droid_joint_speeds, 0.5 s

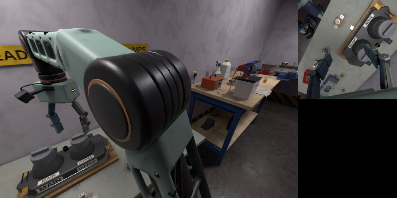R joints -44 16 -9 72 2 93 55, 409 287 306, -1 0 -100, 34 94 -1, 92. Torso joints 225. Base. Camera 8 109 593, 86 -25 -44, -28 -96 0

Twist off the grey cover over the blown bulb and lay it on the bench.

[0.03, 0.47, -0.20, -0.51, 0.17, 0.04, 1.18, 0.72, 0.000, 0.000, 0.000, 0.000]
